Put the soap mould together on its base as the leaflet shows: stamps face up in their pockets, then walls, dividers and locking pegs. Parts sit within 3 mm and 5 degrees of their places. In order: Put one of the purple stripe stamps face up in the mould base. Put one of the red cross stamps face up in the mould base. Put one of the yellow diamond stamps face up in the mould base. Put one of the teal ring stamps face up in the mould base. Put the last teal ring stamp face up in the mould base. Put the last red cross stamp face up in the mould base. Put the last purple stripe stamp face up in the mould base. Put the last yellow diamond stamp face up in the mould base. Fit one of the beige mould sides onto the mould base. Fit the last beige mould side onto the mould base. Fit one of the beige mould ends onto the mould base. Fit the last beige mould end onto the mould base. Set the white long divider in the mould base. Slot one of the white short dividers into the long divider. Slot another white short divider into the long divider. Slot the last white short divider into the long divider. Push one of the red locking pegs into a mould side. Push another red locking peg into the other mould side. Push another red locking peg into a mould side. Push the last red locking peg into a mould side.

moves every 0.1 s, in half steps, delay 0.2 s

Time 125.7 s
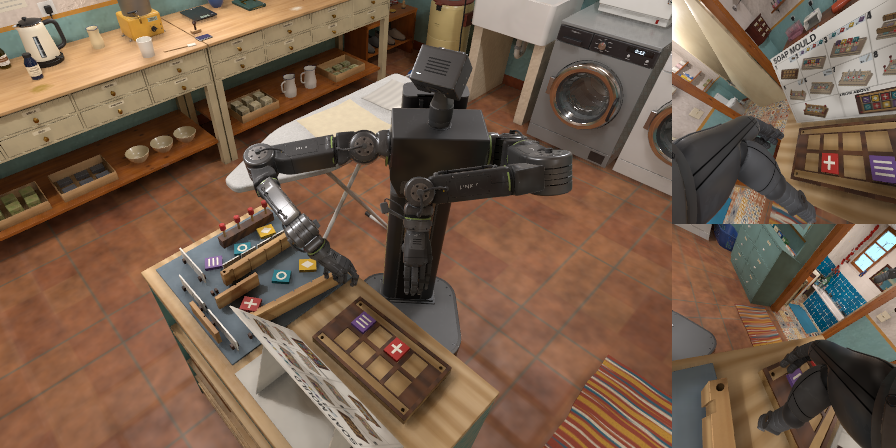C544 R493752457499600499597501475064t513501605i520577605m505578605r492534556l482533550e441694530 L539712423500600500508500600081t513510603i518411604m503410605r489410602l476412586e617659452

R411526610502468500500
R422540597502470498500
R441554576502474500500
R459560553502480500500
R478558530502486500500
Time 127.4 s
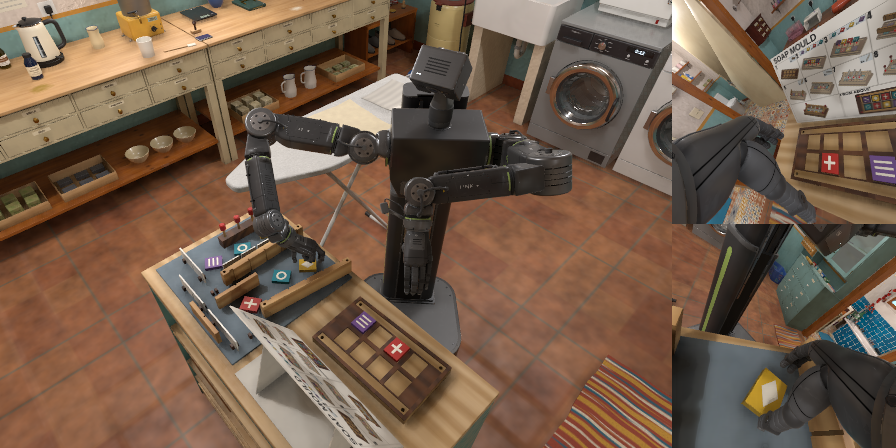C544 R472767484500600500600500505064t513501605i520577605m505578605r492534556l482533550e442682541 L539712423500600500508500600081t513510603i518411604m503410605r489410602l476412586e617659452

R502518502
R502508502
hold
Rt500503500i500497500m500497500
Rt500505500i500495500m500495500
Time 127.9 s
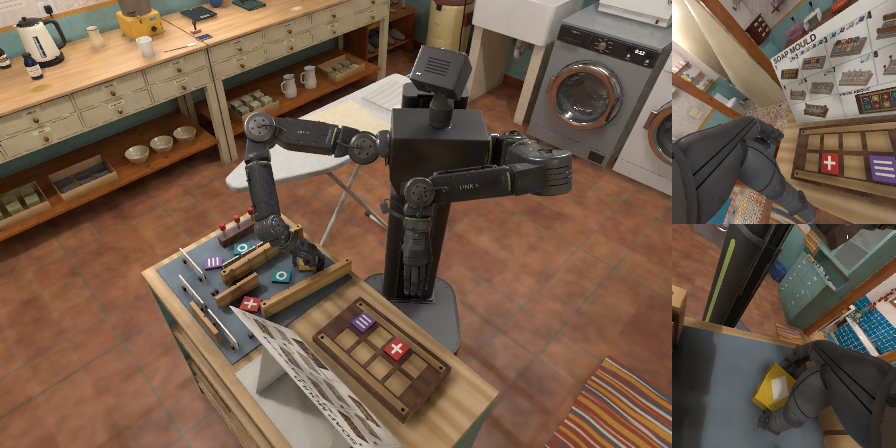C544 R472772484500600500600500505064t513501605i520577605m505578605r492534556l482533550e442684539 L539712423500600500508500600081t513510603i518411604m503410605r489410602l476412586e617659452

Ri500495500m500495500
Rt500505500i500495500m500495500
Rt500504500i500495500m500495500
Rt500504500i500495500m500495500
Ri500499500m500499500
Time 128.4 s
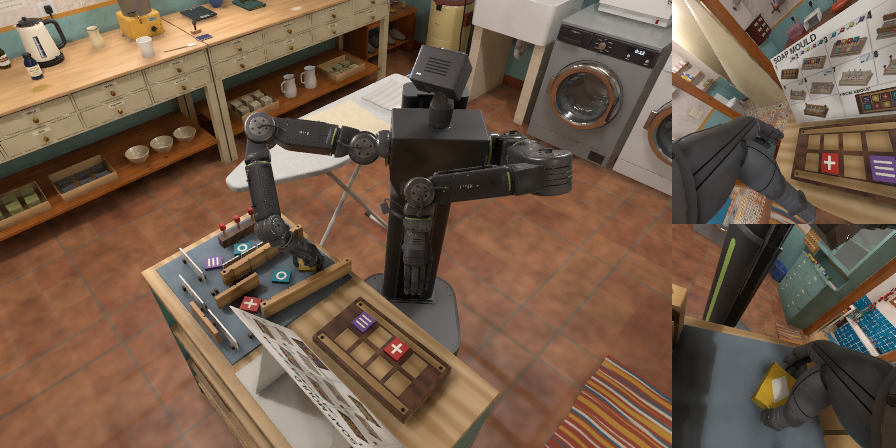C544 R472772484500600500600500505051t513506605i520570605m505570605r492534556l482533550e442684539 L539712423500600500508500600081t513510603i518411604m503410605r489410602l476412586e617659452

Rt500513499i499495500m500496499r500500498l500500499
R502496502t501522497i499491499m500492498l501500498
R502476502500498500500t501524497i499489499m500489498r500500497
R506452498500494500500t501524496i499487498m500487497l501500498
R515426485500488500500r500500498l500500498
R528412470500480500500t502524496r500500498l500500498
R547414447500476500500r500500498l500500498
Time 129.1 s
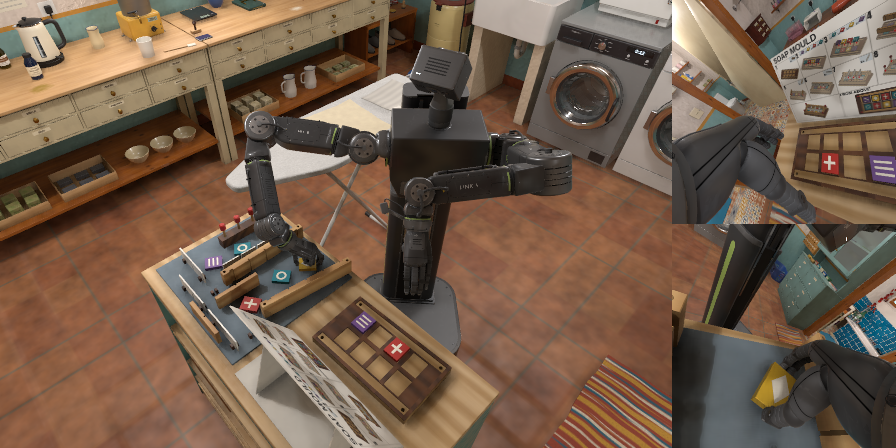C544 R472768484500600499600500507049t513509605i520570605m505570605r492534553l483533547e442682541 L539712423500600500508500600081t513510603i518411604m503410605r489410602l476412586e617659452

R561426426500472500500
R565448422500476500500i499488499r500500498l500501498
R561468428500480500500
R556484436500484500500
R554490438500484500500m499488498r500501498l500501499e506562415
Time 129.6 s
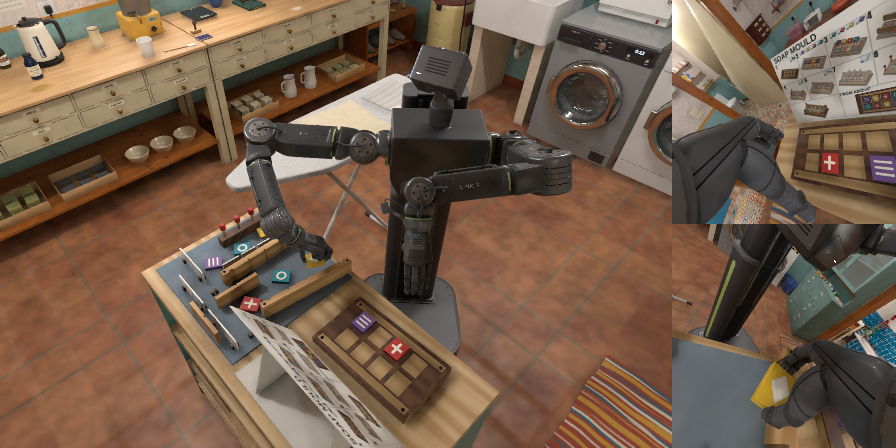C544 R481753472500600500597501523049t513508605i520570605m506570605r492533550l482533544e441693531 L539712423500600500508500600081t513510603i518411604m503410605r489410602l476412586e617659452

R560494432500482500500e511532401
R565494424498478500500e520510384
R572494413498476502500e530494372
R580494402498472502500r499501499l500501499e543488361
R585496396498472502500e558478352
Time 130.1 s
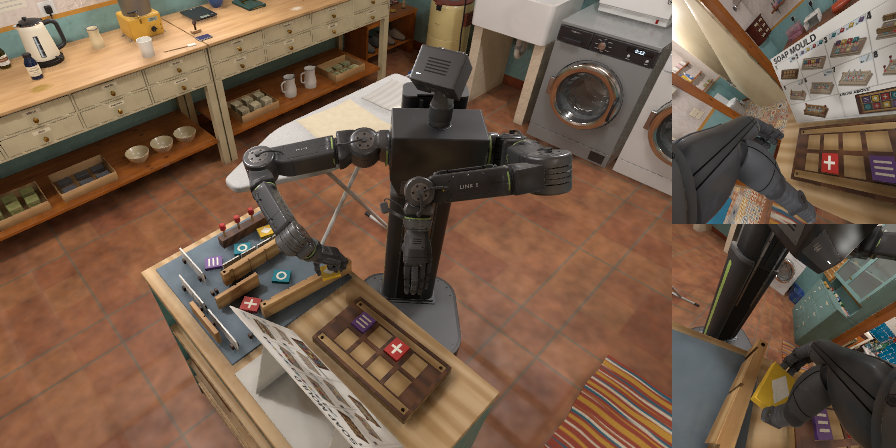C544 R493752458500600500594500535049t513508605i519570605m505570605r492534548l482534543e443700511 L539712423500600500508500600081t513510603i518411604m503410605r489410602l476412586e617659452

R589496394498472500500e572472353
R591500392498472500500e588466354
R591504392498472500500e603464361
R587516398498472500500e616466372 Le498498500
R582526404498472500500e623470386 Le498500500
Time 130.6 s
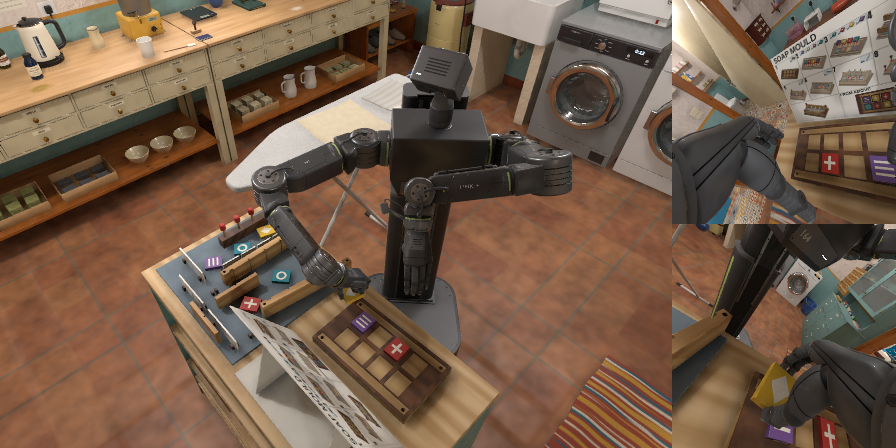C544 R509752437500600501585500553049t513508605i519570605m505570605r491535547l482535542e457695482 L539712423500600500508500600081t513510603i518411604m503410605r489410602l476412586e617659452

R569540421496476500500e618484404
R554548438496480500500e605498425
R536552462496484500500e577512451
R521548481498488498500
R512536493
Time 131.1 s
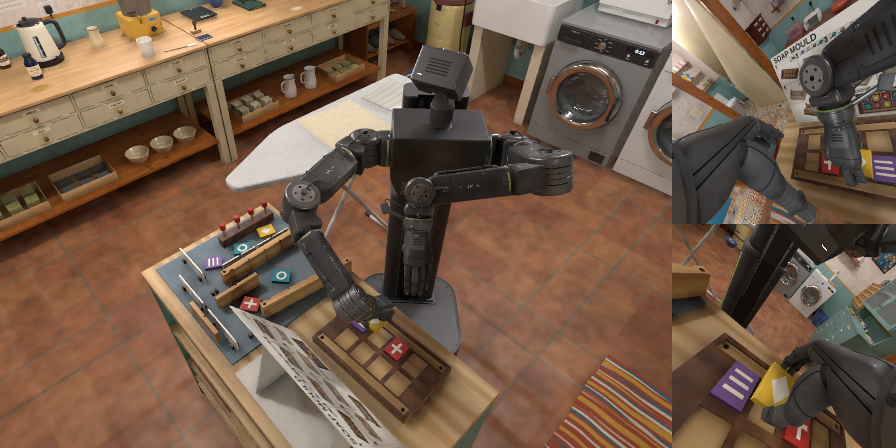C544 R522759419499600501574500567049t513508605i519570605m505570605r491535547l482535542e478692463 L539712423500600500508500600081t513510603i518411604m503410605r489410602l476412586e617659452

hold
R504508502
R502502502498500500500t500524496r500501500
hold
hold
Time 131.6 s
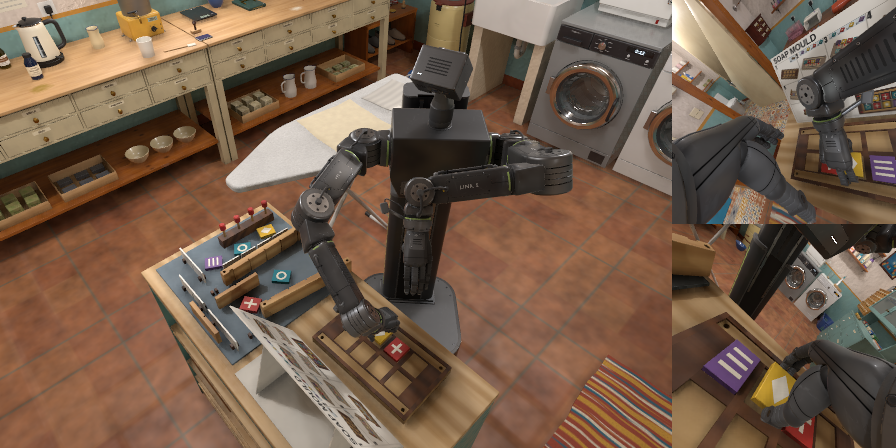C544 R524765417500600500572500570049t513508605i519570605m505570605r491535547l482535542e481694461 L539712423500600500508500600081t513510603i518411604m503410605r489410602l476412586e617659452

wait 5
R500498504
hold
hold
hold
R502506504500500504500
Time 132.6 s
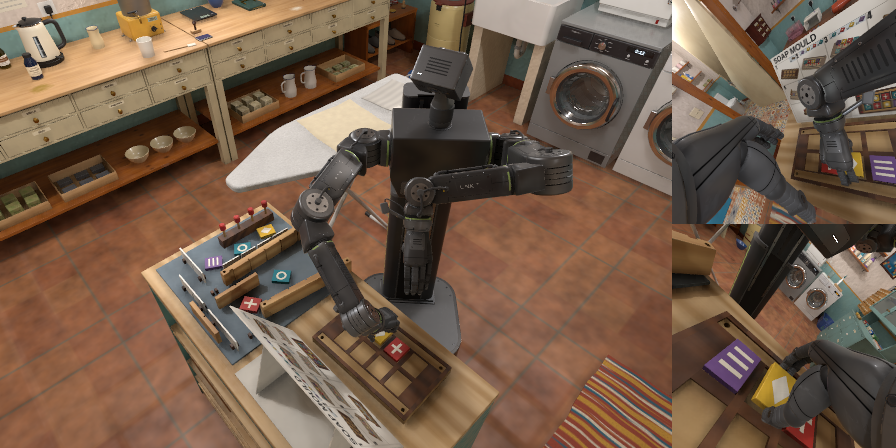C544 R524765417500600500572500570049t512509605i519570605m505570605r491536547l482535542e481694462 L539712423500600500508500600081t513510603i518411604m503410605r489410602l476412586e617659452

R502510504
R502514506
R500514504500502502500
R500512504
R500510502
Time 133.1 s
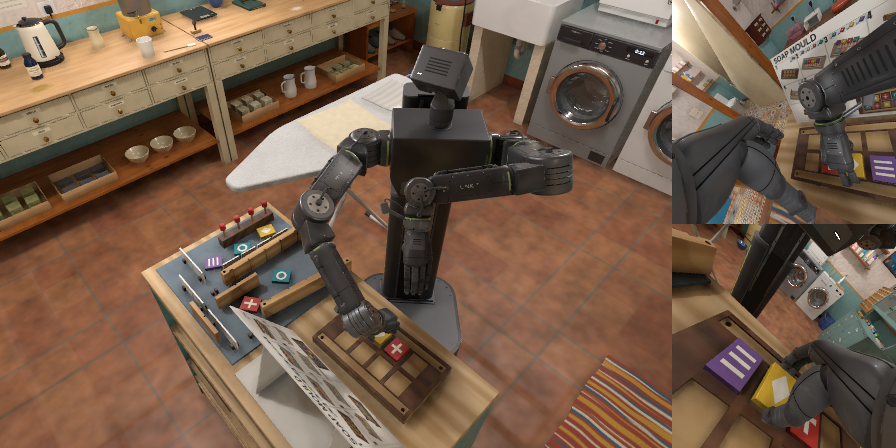C544 R524767418499600500572501570049t512509605i519570605m505570605r491536547l482535542e481695461 L539712423500600500508500600081t513510603i518411604m503410605r489410602l476412586e617659452

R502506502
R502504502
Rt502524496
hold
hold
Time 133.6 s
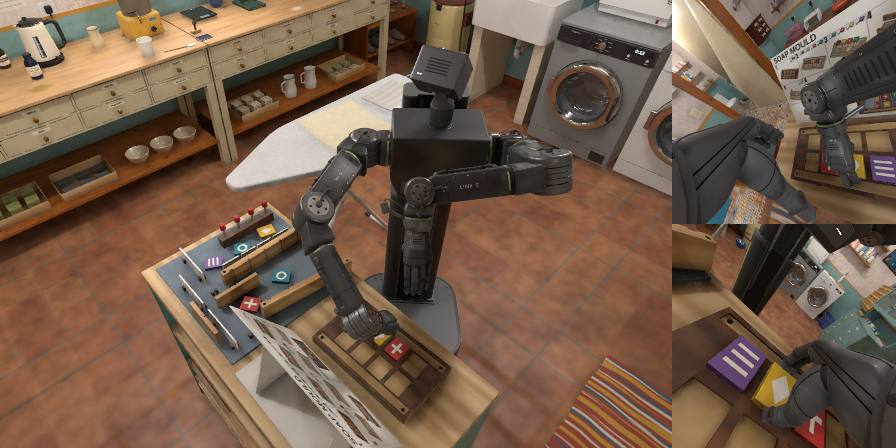C544 R524768418498600500572501569049t512508605i519570605m505570605r491536547l482535542e481696461 L539712423500600500508500600081t513510603i518411604m503410605r489410602l476412586e617659452

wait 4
Rt501512499i500494500m500494499
R502500502t499500500i500500501m500499500
Rt500499500i500501500m500501500
Rt500499500i500502500m500502500
Rt500499500i500502499m500503500
Rt500498500i500503500m500504501
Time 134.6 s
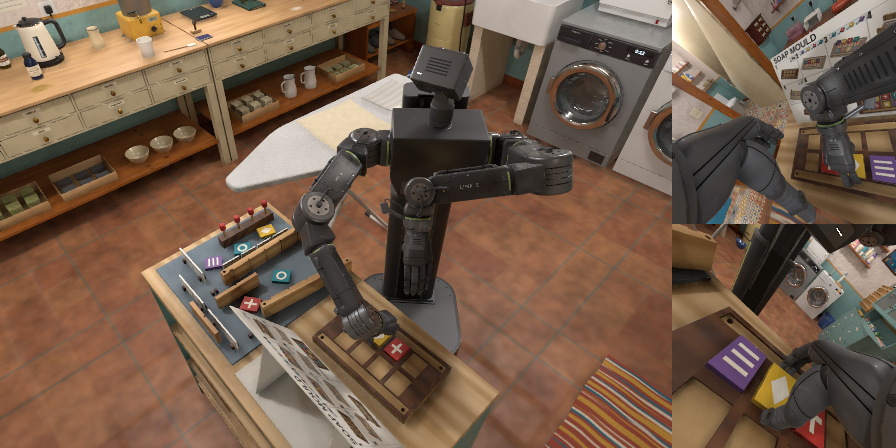C544 R524768418499600500572501569052t512506605i520571606m505570605r491536547l482535542e482696461 L539712423500600500508500600081t513510603i518411604m503410605r489410602l476412586e617659452

Rt500497500i500503500m500505501
Rt500498500m500506501
Rm500507501
hold
R498480506500502502500m500500499r500499504l500499503
